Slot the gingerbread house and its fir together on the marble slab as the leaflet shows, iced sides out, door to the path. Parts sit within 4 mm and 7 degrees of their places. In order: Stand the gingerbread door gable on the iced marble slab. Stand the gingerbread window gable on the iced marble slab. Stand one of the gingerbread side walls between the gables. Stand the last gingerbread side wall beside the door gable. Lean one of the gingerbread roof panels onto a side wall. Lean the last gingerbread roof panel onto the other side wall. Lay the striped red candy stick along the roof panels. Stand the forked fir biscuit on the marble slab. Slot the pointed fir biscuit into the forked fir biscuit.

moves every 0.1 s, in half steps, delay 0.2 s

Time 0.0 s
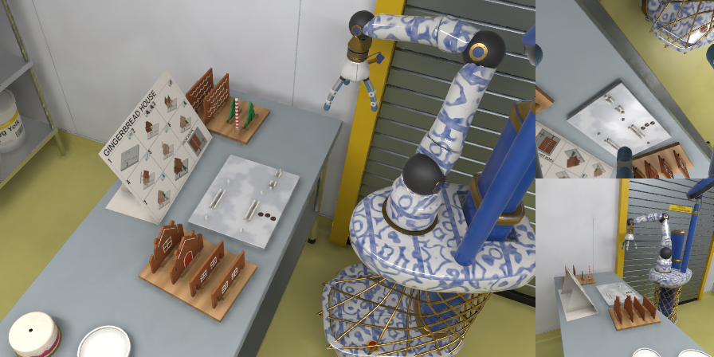C548 R570748558500600500498500400142t500418647i571541647m429541647e633671508

hold
B503501495
B509502483
B518503467
B526504451
B532505440
B535505433
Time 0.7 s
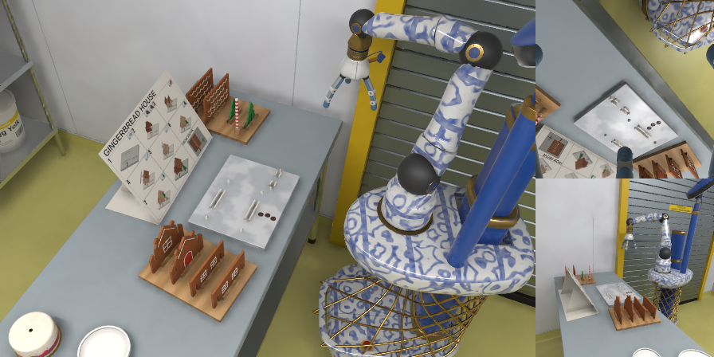C548 R571748561500600500491500400142t500418647i571541647m429541647e630671507

B536505431
B535505433
B531505441
B525504454
B517503470
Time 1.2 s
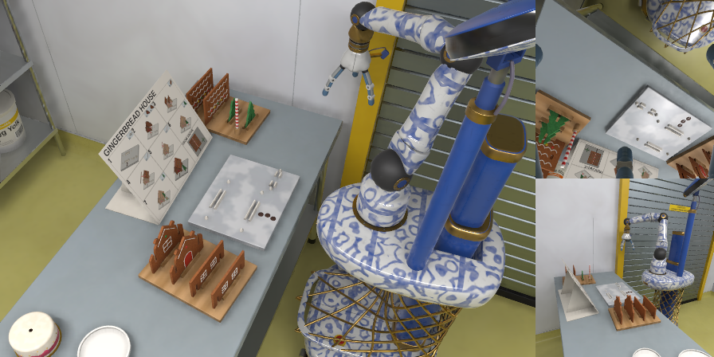C548 R573748570501600500468500405142t500418647i571541647m429541647e619671503

B508501486
hold
hold
hold
hold
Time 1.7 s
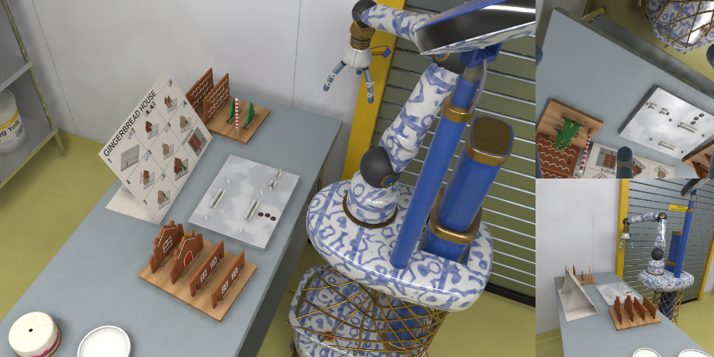C548 R575748573501600500461500408142t500418647i571541647m429541647e614671503

hold
R483504484500506500500t500503500i498499500m502499500
R461508464500514500500t500508500i493496500m507496500
R440510442500524500500t500512500i490494500m510494500
R427514427500530500500t500511500i491495500m509495500
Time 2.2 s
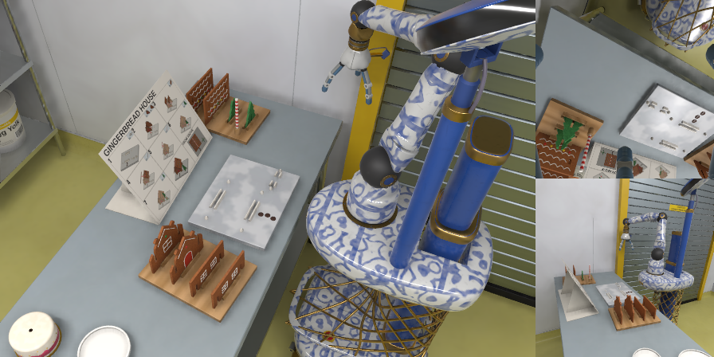C548 R572749571501600500458500409142t500420647i570540647m430540647e613671502

R418516417498532499500t500508500i491495500m509495500
R413516414497534501500t500506500i491495500m509495500
R413518414499534502500t500505500i491495500m509495500
R413518414499534502500t500505500i491495500m509495500
R413516414497534501500t500506500i491495500m509495500
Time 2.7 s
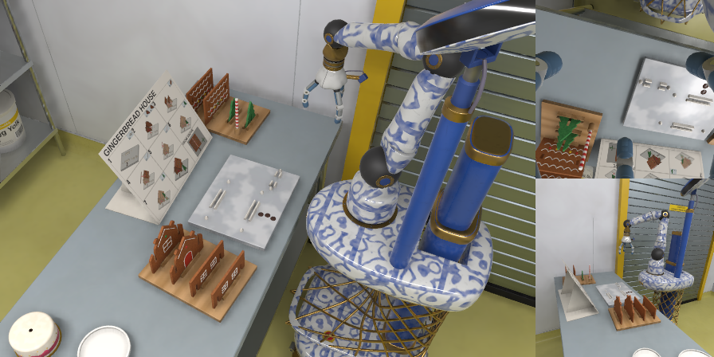C548 R552753551501600501435502424112t500435647i555532647m445532647e605667494

R413516414497534503500t500507500i491494500m509495500
R413516414498534504500t500508500i491494500m510494500
R414516413499534502500t500508500i490494500m510494500
R413516414497534501500t500508500i490494500m510494500
R411516414497534503500t500508500i489494500m510494500
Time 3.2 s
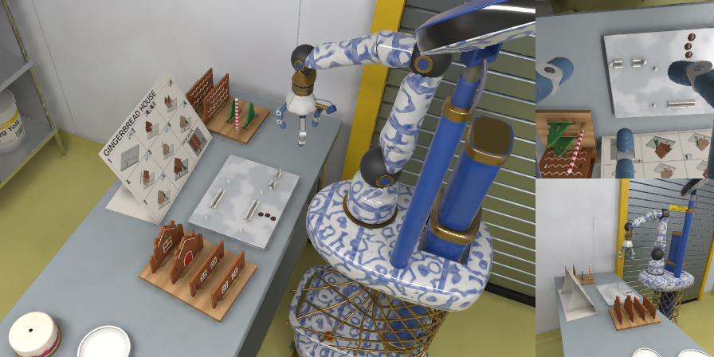C548 R529757529501600501414502448085t500444647i542524647m458524647e595665492

R411516414498534504500t500509500i489494500m511494500
R411516414498534504500t500512500i495497500m505497500
R413516414499534502500t500512500i495497500m505497500
R413516414499534502500t500513500
R411516414498534504500t500503499i493496498m507496498
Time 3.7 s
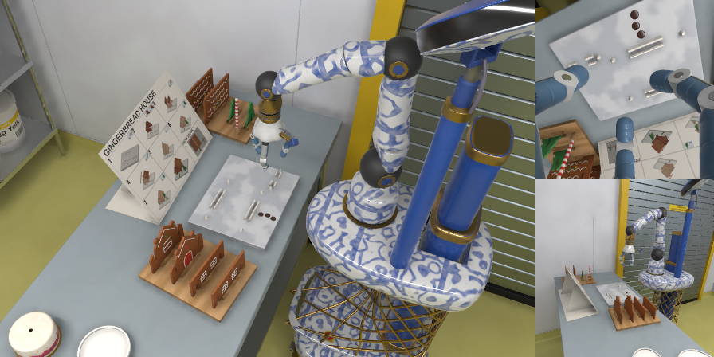C548 R506762507501600501403501477056t500459647i529517647m471517647e578664489

R411516414497534503500t500510497i484491494m516491494
R411516414497534503500t500503499i498499499m502499499e422522460
R411516414499534502500t500503500i504502501m496502501
R411516414499534502500i508505503
R411516414498534504500t500499501
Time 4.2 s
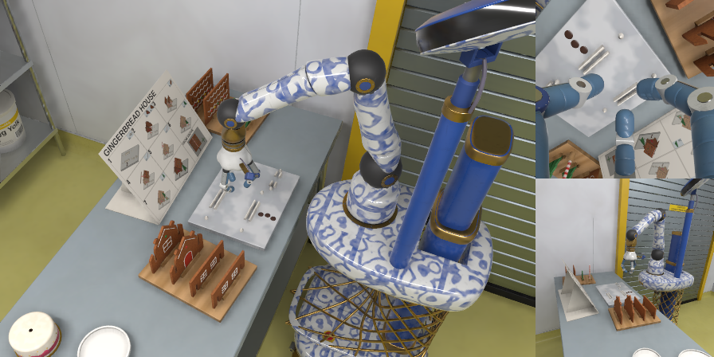C548 R483767484501600500400501508033t500471645i519511644m481511644e557668481

R411518414498534504500
R413520414499532502500
R417524421499532502500
R426528429498528504500
R448528449498520504500
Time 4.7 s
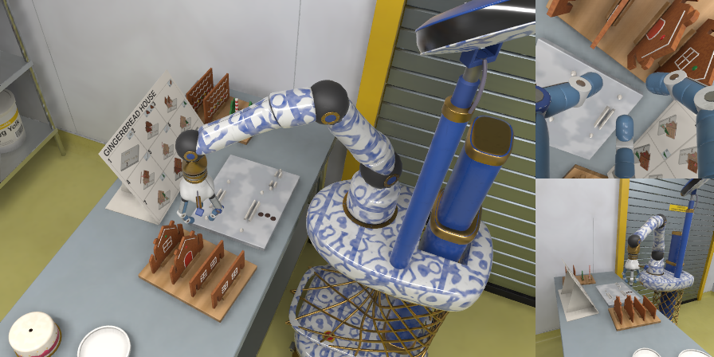C548 R460772462502600500408501538044t500469647i526515647m474515646e537679469

R468526469499512502500
R485516485
hold
hold
hold
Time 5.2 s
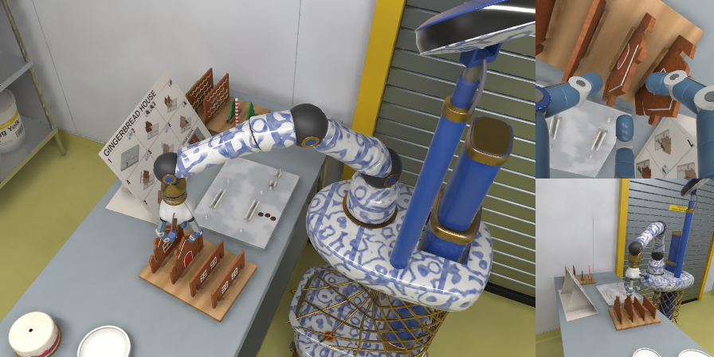C548 R450778453501600500414501550044t500469647i526515647m474515646e526690462

hold
hold
R499498502
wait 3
R498516510t500505500i496497500m504498500
R497534518
R497546516t500505500i496497500
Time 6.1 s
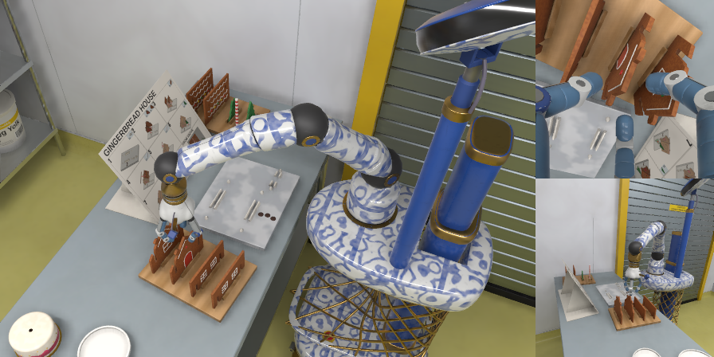C548 R450778453500600500414500550044t500469647i526515647m474515646e526689462

R499550508502498501500t500505500i495498500m504498500
R500546504t500505500i496498500m504498500
R499538502m504498500
R500520500t500502499i497498499m502498499
Rt500505498i492496497m507496497
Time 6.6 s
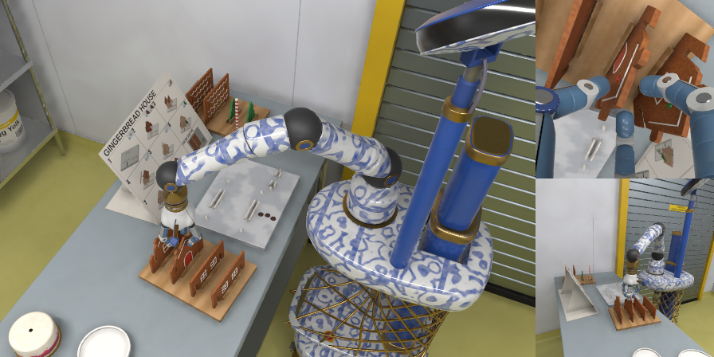C548 R449789456501600501413500549030t500477647i520511647m479512646e523693462

Rt500500501i499500500m501499500
Rt500501501i499500501m500500501
Rt500502501i499499501m501500502
Rt500505500i497498501m502499501
Rt500505500i496497500m504498500
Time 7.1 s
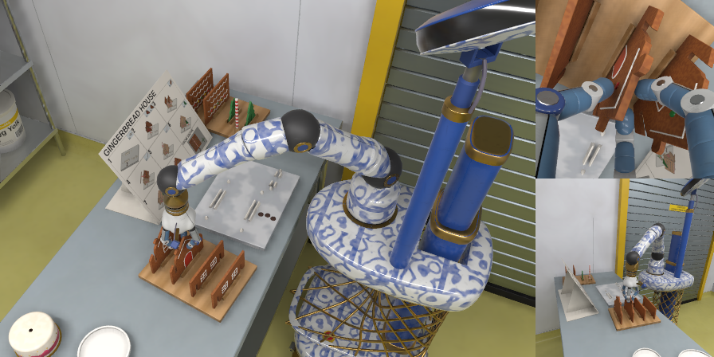C548 R449792456500600501413500549023t500480647i516510646m483510646e522694462

Rt500505500i496497500m504497500
Rt500505500i495497500m504497500
Rt500503500i495497500m504498500
Rt500500499i495497500m505497500
Ri494496499m500500499
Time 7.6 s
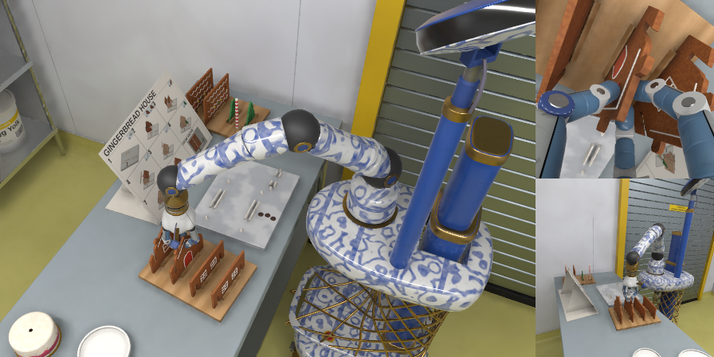C548 R449792456500600501413500549011t500487647i511507647m487507647e522694461

Rt500500499i494495498
Rt500506499i495496497m504497498
Rt500509497i492495494m508495496
Rt500512495i489493492m512493494
hold
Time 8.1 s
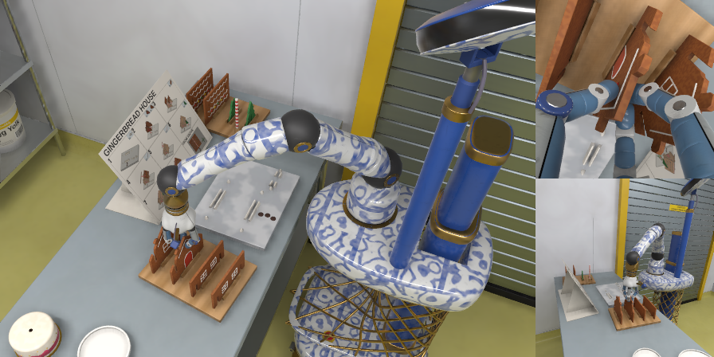C548 R449792456500600501413500549007t500486647i507505647m490506646e522694462

Ri492492494
Rm508494495
hold
R502496501
R501478503
R506456507
R523442523
R542440544498498499500
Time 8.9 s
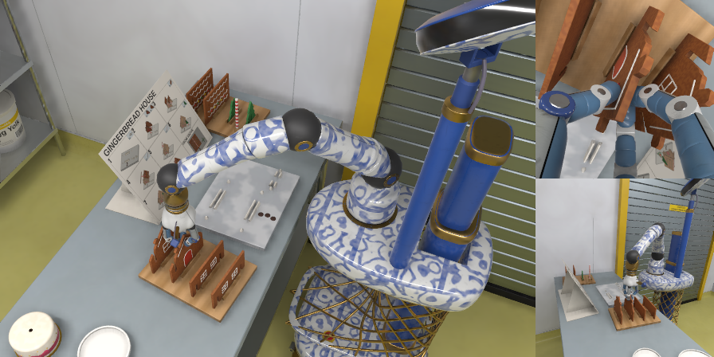C548 R449789456500600501413500549004t500487647i505505646m492505645e523693462

R559460565499496497500i493491494
R570482576499494497500
R576496581500494496500e549458532
R577498583500494496500i491493494m508494495
R577498583500494496500
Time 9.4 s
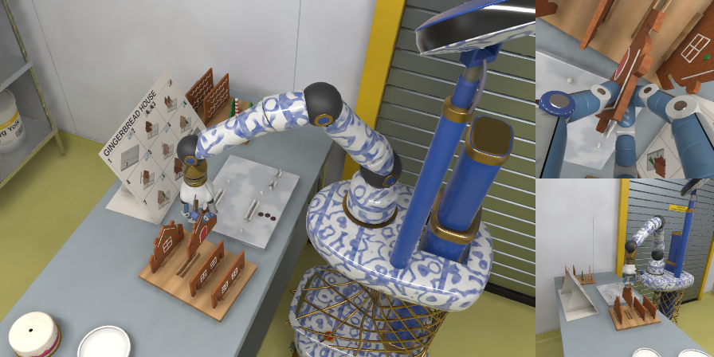C548 R463779470500600499411501547003t500487647i505505646m493505645e534681469

R577498583
R578500582499496497500
R578504582500494496500
R572508577500494496500
R562514568
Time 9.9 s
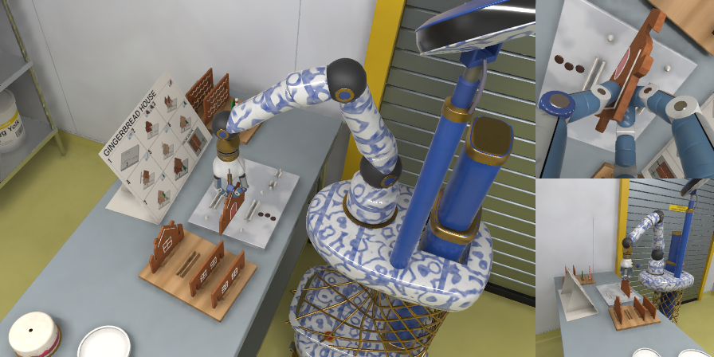C548 R483779492502600498409503542003t500487647i505505646m493505645e547672479

R545520548499496497500
R527522529
R512514514
hold
hold
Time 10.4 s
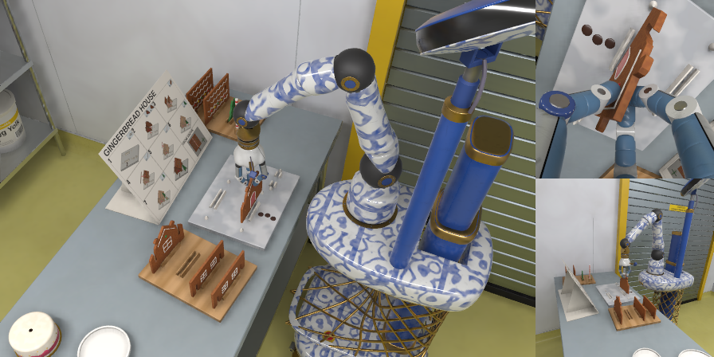C548 R496784505504600497408505539003t500487647i505505646m493505645e552669485

hold
hold
R501504498501500498500
R499508497
R498510499503500499500
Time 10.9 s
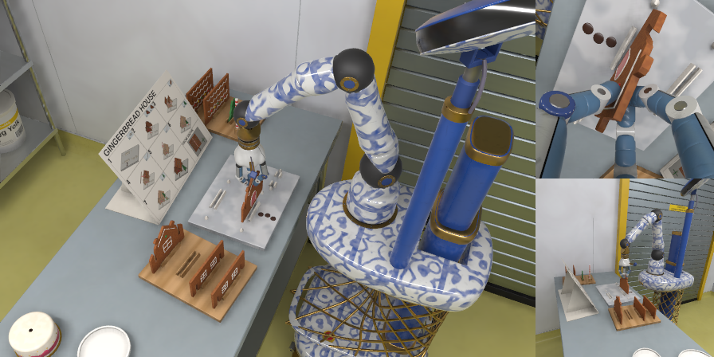C548 R496784505505600498408505539003t500487647i505505646m493505645e552669485

R498510499
R500510500501498498500
R498510499
R498510499
R499510497
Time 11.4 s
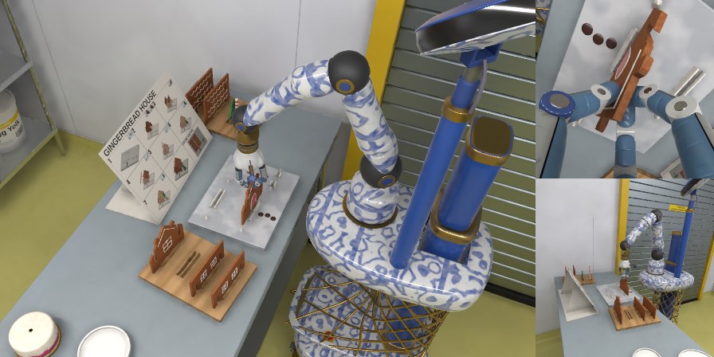C548 R496787505506600499408506538003t500487647i505505646m493505645e549670484

R500510500501500498500
R500510500
R500510500
R500508500
R500508500
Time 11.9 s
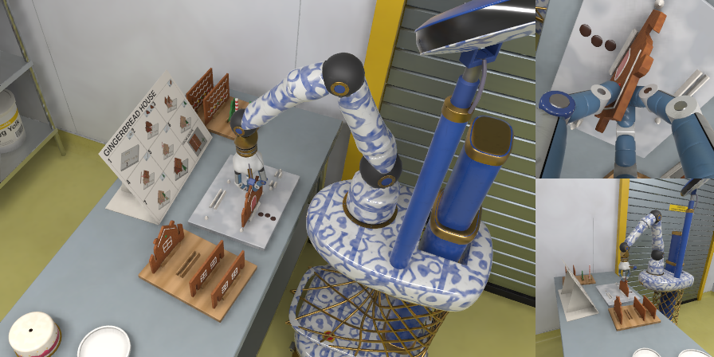C548 R495790505507600499408507538003t500487647i505505646m493505645e547672484

R500508500
R500508500
R500498500
R500498500
hold
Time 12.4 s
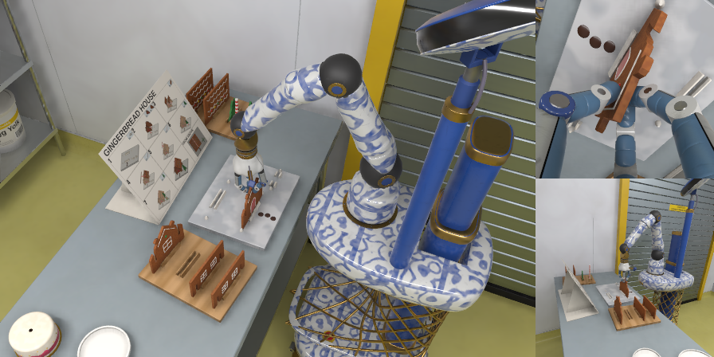C548 R495792505507600499408507538003t500487647i505505646m493505645e545672484

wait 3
Ri492492494
Rt500505498i496496497m504497498
Rt500499500i500501500m499500500
Ri501501500
Rt500499500i501501500m498501500
Rt500498500i502501500m498501500
Rt500497500i503501500m497502500
Rt500493499i511505500m492504500
Rt500495499i510504500m493503501
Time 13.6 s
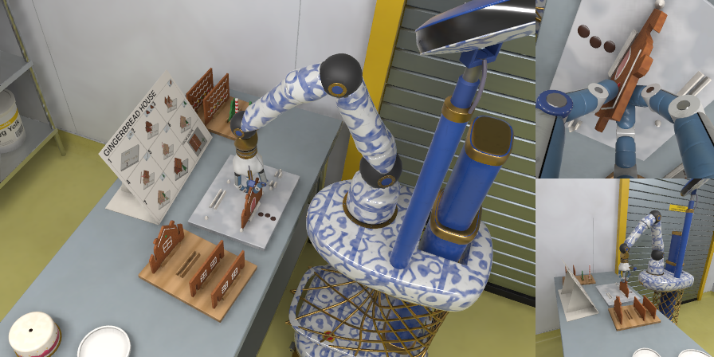C548 R495791505507600499408507538009t500484647i507507646m490507645e545672484

Rt500497499
Ri504501501m497501501
Rt500501500
hold
hold
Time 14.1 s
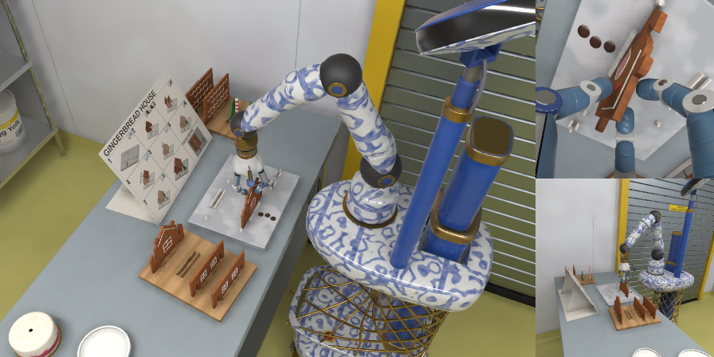C548 R495791505507600499408507538024t500479646i517511647m483510646e545672484

hold
hold
hold
R502500501
R503502499
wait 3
R500476500
R496452498t500497500i503501500m497502500
R480436487498502504500t500491500i507504500m492504500
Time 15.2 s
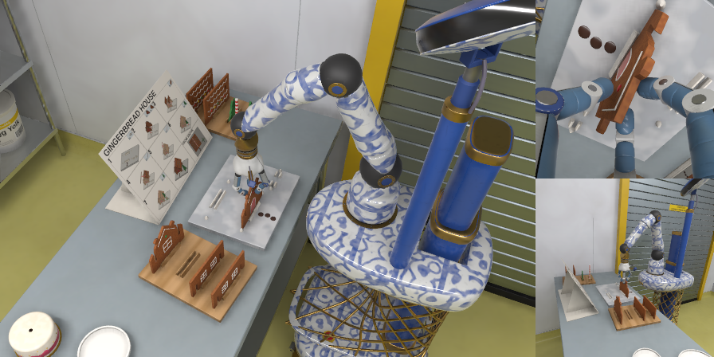C548 R496792504507600499408507538024t500480646i518511647m483510646e545672484

R455438472496502505500t500490500i508504500m491505500
R428456454493504506500t500493500
R406476440491506507500
R396488433490506509500
R394492433487506510500
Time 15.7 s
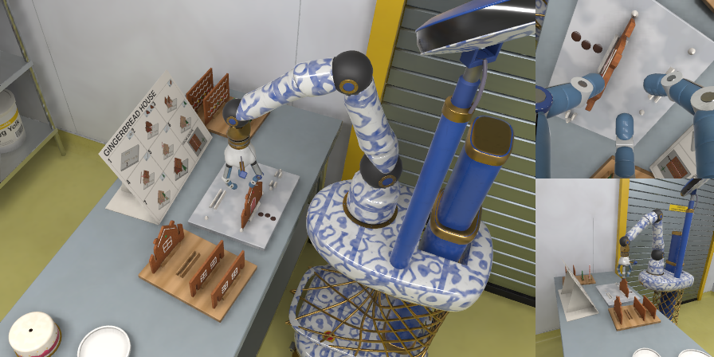C548 R487778499504600497408505540042t500470647i524514647m475514646e550670483

R395492431487508510500
R395490431489508510500
R395492431488506512500
R396494433486506512500
R404500439487506510500
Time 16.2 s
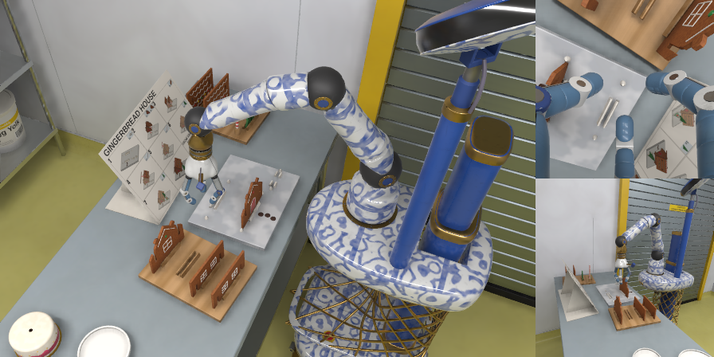C548 R459775481497599487411503545044t500470647i526515647m474515646e535679479

R415508444490506509500
R439516460492504508500
R462520477495502507500
R482514490
R495506496
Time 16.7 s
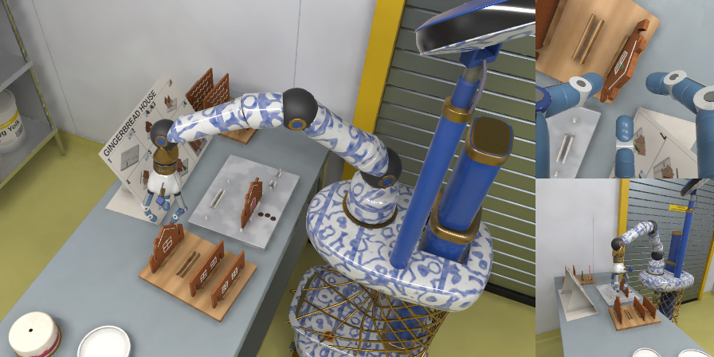C548 R436776466490597479413501549044t500470647i526515647m474515646e521691476

hold
hold
R502520501t500505500i495497500m504498500
R502540501498502499500m508495500
R502552501t500505500i495497500m504498500e489514495
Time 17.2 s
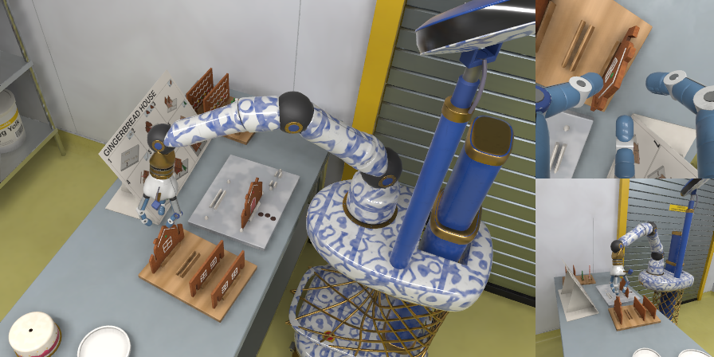C548 R434777465488597478413500549044t500470647i526515647m474515646e520693476

R501550503t500505500i495497499m504498500e487516494
R502546501t500501500i498499499e488514497
R500536500499500502500t500504499i494496498m506497498e491512501
R500522500t500502500i499499500m501499500
Rt500502499i498499499m502499499
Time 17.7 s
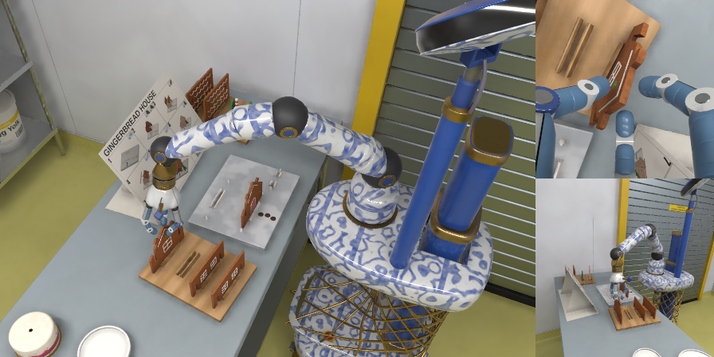C548 R435789465488597478413501550030t500477647i519511646m479512646e517696475

Rt500505498i495497498m505497498
Rt500503501i499499501m502498501
Ri498499501m502499501
Rt500502502i499500502m501499502
Rt500505500i497498500m503498500
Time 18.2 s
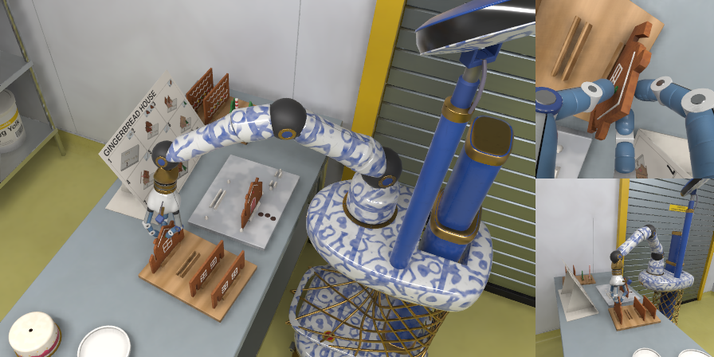C548 R435792465487597477413500550019t500482645i515508645m485509645e516697475

Rt500506499i496498500m504498500
Rt500506500i496497500m504498500
Rt500503500i496498500m504498500
Rt500499500i495497500m500499500
Rt500499499i495497499
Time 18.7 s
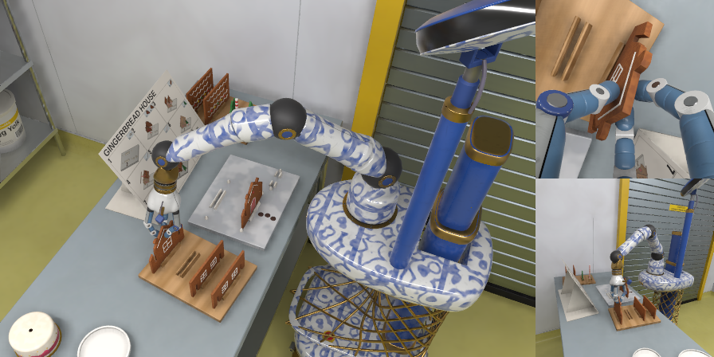C548 R435792465487597477413500550012t500486647i512507647m487508647e516697475

Ri495496499
Rt500504499i498498499m503499499
Rt500508497i495496497m507496497
Rt500511495i491494494m511494494
Rt500510495i490492493m510494494
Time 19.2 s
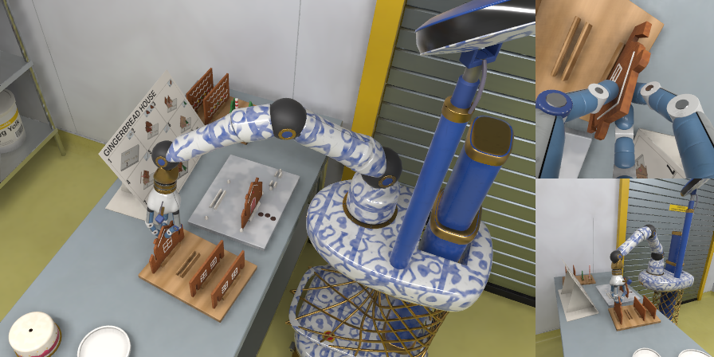C548 R434792465487597477413500550009t500486647i508506647m489507646e516697475

Rt500510495m507494495
Ri492492494m505494496
Rt500509496m505494497
Ri493491495
hold
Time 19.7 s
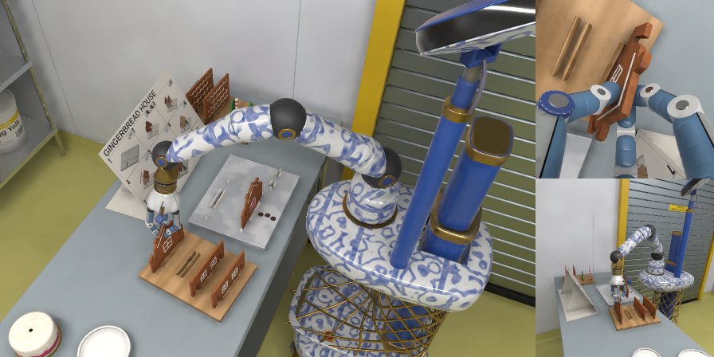C548 R435792465487597477413500550004t500487646i506506646m493506645e516697475

R502494501
R502474501500498500500
R503452503500492500500m504493496
R509442515500472500500
R517444527500452500500
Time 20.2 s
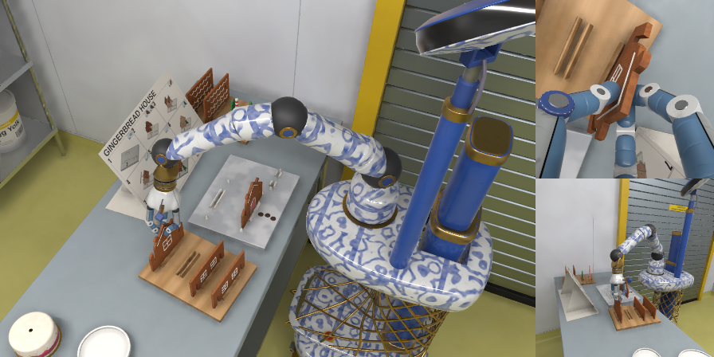C548 R435789465488597477413500549004t500487647i506505646m493505645e517696475

R522464535500436500500t500510495i495491495m504494497
R525488539500428500500
R526500540500426500500
R526500540499426502500
R526500540502424501500
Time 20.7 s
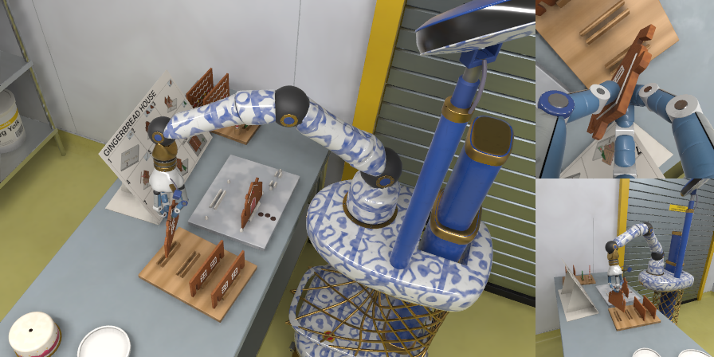C548 R440780473500597474400500501004t500486647i506505646m492505645e518694482

R525502539502424501500
R525502539502426501500t500511495m503494498
R527500538502426501500
R527500538502426501500
R527500538503426499500i496491495e501500503
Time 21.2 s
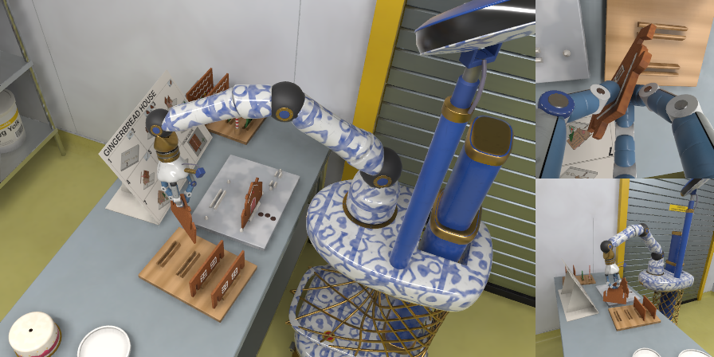C548 R447780483514597480422499437004t500486647i506504646m492504645e516696489

R525500537503426499500
R526500535502424501500
R528500536502424501500
R530500537504426502500i496491496m502493497
R527500538504426500500
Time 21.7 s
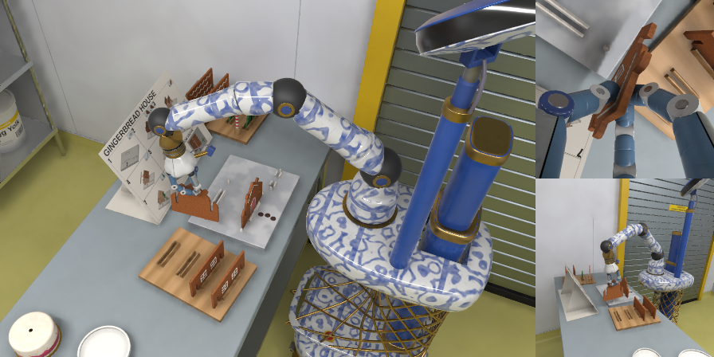C548 R455781494523597495479500402004t500486647i506504646m492504645e517695492

R527500538504426500500
R527500538504426500500
R530500537504426502500
R530500537502426501500
R530502537503426499500
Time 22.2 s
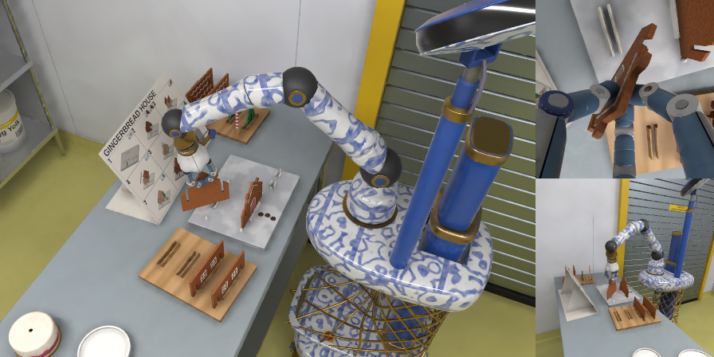C548 R462781504520597513546503411004t500486647i507504646m492504645e523689494

R528508536504430500500
R525514533504438502500t500512494
R518520523502454501500
R512522514502470501500
R506514507502486501500
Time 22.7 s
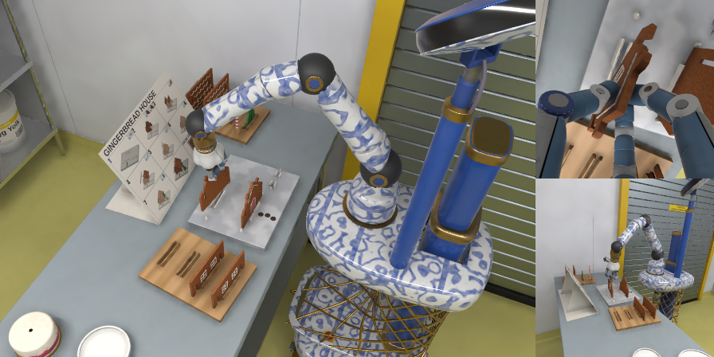C548 R469783514508597524589504454004t500486647i507504646m492504645e533681497

hold
R500500500500500500500
R500500500
hold
R502502501501500503500
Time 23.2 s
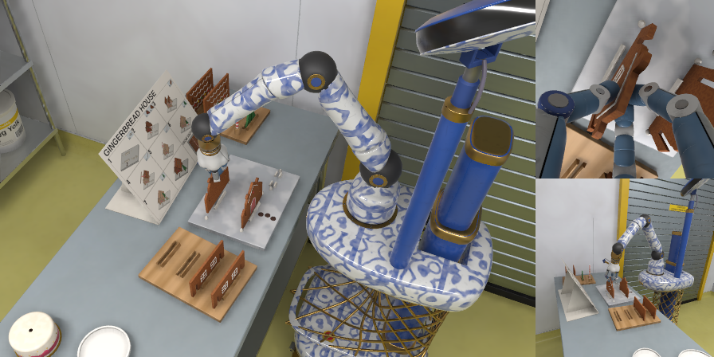C548 R469786515505596526593505463004t500486647i506504646m492504645e534680498

R501508503501498503500
R503510503501498503500
R501510503501498503500
R502510501501498503500
R502510501501498503500
